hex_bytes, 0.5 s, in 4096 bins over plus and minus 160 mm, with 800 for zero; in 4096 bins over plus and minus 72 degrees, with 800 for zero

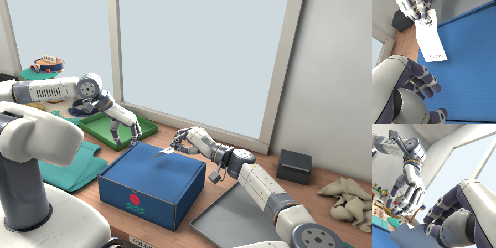R -5 518 796, -71 53 47, -45 -85 29, 0, tips 15 41 124, 21 52 125, 4 52 125, -13 48 121, -28 50 109. L -176 552 850, 0 100 0, -100 0 0, 24, tips 15 -27 124, 21 -67 125, 4 -66 125, -13 -67 121, -27 -69 109. Camera 739, 3 48 88, 100 -6 0

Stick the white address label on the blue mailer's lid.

92C8D99748028917A5FFF800800800800800800800800800800800800800800800800800800800800800C01800800800800800800800800800800800800800800800
